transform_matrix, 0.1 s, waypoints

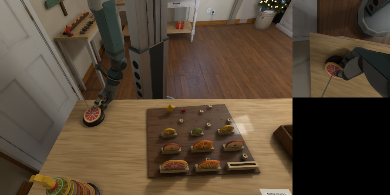R 73 -513 45, 13 -95 -29, -14 27 -95, 5, tips 16 33 125, 16 62 126, 7 44 66. Base. Camera 597 -621 564, -55 43 -71, 67 74 -7
matrix: -0.981 -0.136 0.135 0.073 -0.168 0.268 -0.949 -0.513 0.093 -0.954 -0.285 0.045; gripper: 0.005; thumb: 0.016 0.033 0.125; index: 0.016 0.062 0.126; middle: 0.007 0.044 0.066
base: 0.000 0.000 0.000

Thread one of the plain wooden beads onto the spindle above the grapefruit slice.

matrix: -0.982 -0.136 0.134 0.073 -0.165 0.255 -0.953 -0.513 0.095 -0.957 -0.273 0.045; thumb: 0.015 0.033 0.124; index: 0.016 0.063 0.126; middle: 0.007 0.044 0.069
base: 0.001 0.000 -0.001
